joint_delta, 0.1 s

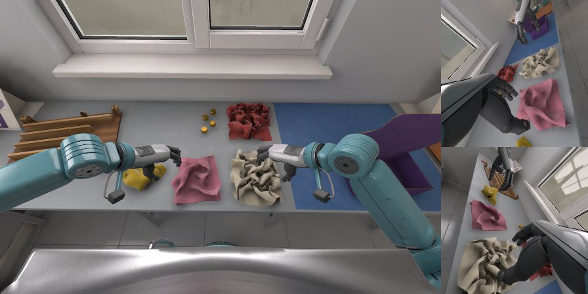R joints 6 36 -18 132 46 -75 -10, 356 -156 946, 4 6 -100, 64 77 7, 70, tips 15 4 124, 21 89 125, 4 89 125. L joints 30 61 -53 132 46 -51 14, 355 163 945, 5 -5 -100, -64 76 -7, 58, tips 15 -10 124, 21 -83 126, 4 -83 125. Torso joints 383. Base. Head 0 56. Camera 115 0 1427, 56 0 -83, 0 -100 0

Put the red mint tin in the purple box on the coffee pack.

R501499499499499499500500t500500500i500500500m500500500 L500501500499501501499501t500500500i500500500m500500500 B500567500
